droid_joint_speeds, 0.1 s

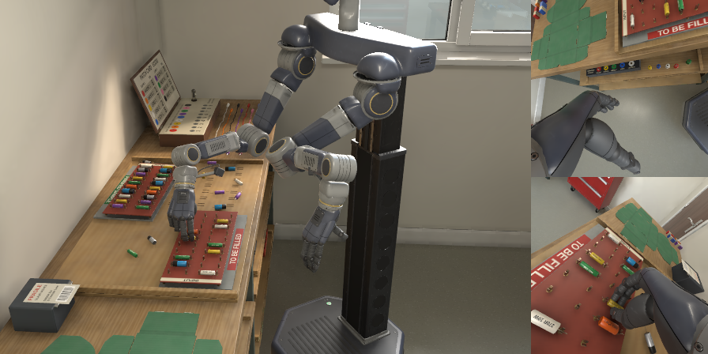R joints -6 40 -19 57 36 -67 -42, 582 18 51, 0 0 -100, 51 86 0, 7, tips 15 35 125, 24 58 125, 7 57 124, -10 41 60, -22 41 54. L joints -20 55 84 109 -46 -104 -80, 342 380 134, -42 0 -91, -91 0 42, 96, tips 15 12 123, 21 -106 124, 4 -106 125, -13 -107 122, -28 -104 102. Torso joints 682. Base. Camera 1062 1412 965, -42 -79 -44, -88 47 -1

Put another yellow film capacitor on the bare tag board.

[0.00, 0.00, 0.00, 0.00, 0.00, 0.00, 0.00, 1.00, -0.003, -0.011, 0.010, 0.000, 0.000, 0.000, 0.000, 0.000, 0.000, 0.000, 0.000, 0.000, 0.000, 0.000, 0.000, 0.00, 0.00, 0.00, 0.00, 0.00, 0.00, 0.00, 0.00, 0.000, 0.000, 0.000, 0.000, 0.000, 0.000, 0.000, 0.000, 0.000, 0.000, 0.000, 0.000, 0.000, 0.000, 0.000, 0.000, 0.000, 0.000, 0.00]
